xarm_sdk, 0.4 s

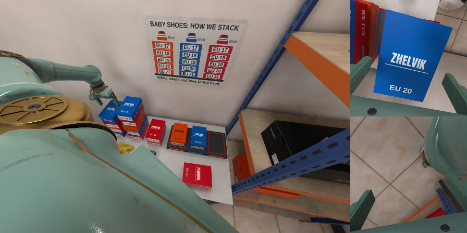R 26 -310 561, 0 1 -100, 1 100 1, 110. L 213 710 985, 0 0 -100, -50 86 0, 110. Base. Head 41 50. Camera 85 50 1506, 48 42 -77, 65 -76 0
right.set_servo_cartesian([25.8, -310.1, 560.8, 179.7, 0.1, 179.3])
right.set_gripper_position(850)
left.set_servo_cartesian([213.3, 710.3, 985.4, -179.8, 0.1, -149.8])
left.set_gripper_position(849)
base.move(0.0, 0.0, 0.0)
head.move(40.9, 50.4)

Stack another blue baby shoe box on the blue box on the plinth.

right.set_servo_cartesian([26.0, -310.0, 560.8, 179.7, 0.1, 179.3])
left.set_servo_cartesian([216.4, 709.9, 932.3, -179.9, 0.2, -151.3])
base.move(0.2, 0.0, 0.0)
